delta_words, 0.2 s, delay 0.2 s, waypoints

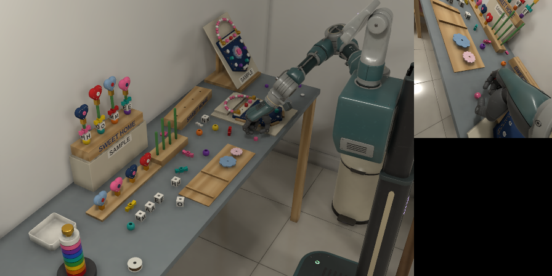R 190 1128 1645, 0 100 1, -99 0 -15, 11, tips 18 28 106, 18 65 108, 6 43 74, -9 40 66, -22 39 60. Base. Camera 1155, 0 57 82, 100 0 0

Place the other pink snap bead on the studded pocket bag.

R down 16 away 2 cw 1 close 1t499501500i500500500m500500500r500500500l500500499 B500500501
